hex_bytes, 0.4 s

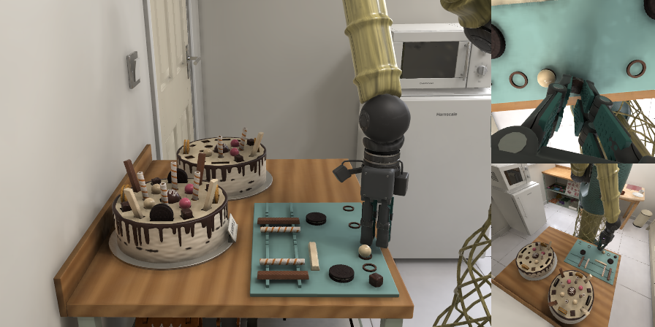R 241 475 860, 0 100 0, 41 0 91, 15. Base. Camera 512, -1 35 94, 100 2 0

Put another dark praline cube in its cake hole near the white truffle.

A1589552C804806913E3A800800800
